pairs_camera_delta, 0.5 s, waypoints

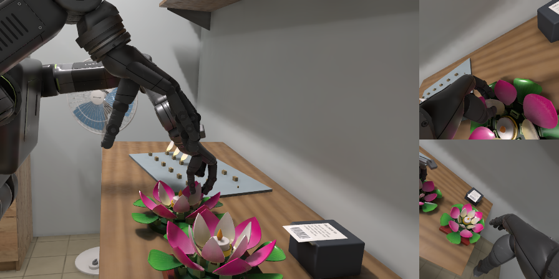R -88 2 563, -7 98 20, 97 1 26, 96, tips 15 -12 123, 21 106 124, 4 106 125, -13 107 122, -28 104 102. L -29 132 1025, -15 98 14, -80 -3 -60, 19, tips 15 -29 124, 24 -64 125, 6 -64 125, -10 -41 62, -21 -39 57. Base. Camera 425, 6 -98 -21

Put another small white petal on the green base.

R: position x=+0 y=+0 z=+0 rotation rx=+0.0 ry=+0.0 rz=+0.0 thumb thumb_x=+0 thumb_y=+0 thumb_z=+0 | L: position x=+4 y=-26 z=-3 rotation rx=-0.1 ry=-0.6 rz=+0.3 grip=+1 thumb thumb_x=+0 thumb_y=+1 thumb_z=+0 index index_x=+0 index_y=+0 index_z=+0 middle middle_x=+0 middle_y=-1 middle_z=+0 ring ring_x=+0 ring_y=+0 ring_z=+4 little little_x=+0 little_y=+0 little_z=+3 | base forward=+0 left=+0 turn_left=+0.0
